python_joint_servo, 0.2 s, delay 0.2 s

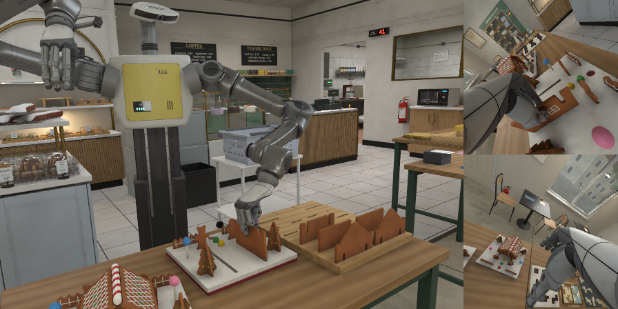R joints 86 70 -55 106 -104 87 -124, 603 -200 1323, 0 0 -100, 100 0 0, 104, tips 9 -10 133, 25 112 135, 7 113 135, -11 113 131. L joints 33 59 -57 106 73 -38 -27, 582 241 884, 10 -1 -100, -36 93 -5, 0, tips 17 -40 134, 18 -59 135, 7 -49 68, -11 -47 60. Torso joints 862. Base. Camera 1492 -14 1298, -96 22 -19, 23 97 -4
right.servo_j([1.507, 1.214, -0.959, 1.854, -1.811, 1.510, -2.171])
right.gripper.move(0.104)
right.move_thumb(0.009, -0.010, 0.133)
right.move_index(0.025, 0.112, 0.135)
right.move_middle(0.007, 0.113, 0.135)
right.move_ring(-0.011, 0.113, 0.131)
left.servo_j([0.584, 1.030, -1.003, 1.844, 1.281, -0.663, -0.477])
left.gripper.move(0.000)
left.move_thumb(0.017, -0.040, 0.134)
left.move_index(0.018, -0.059, 0.135)
left.move_middle(0.007, -0.049, 0.068)
left.move_ring(-0.011, -0.047, 0.060)
torso.move(0.862)
base.move(0.000, 0.000, 0.000)

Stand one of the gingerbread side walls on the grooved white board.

left.servo_j([0.613, 1.008, -1.009, 1.778, 1.396, -0.689, -0.547])
left.gripper.move(0.001)
left.move_thumb(0.018, -0.051, 0.130)
left.move_index(0.019, -0.048, 0.131)
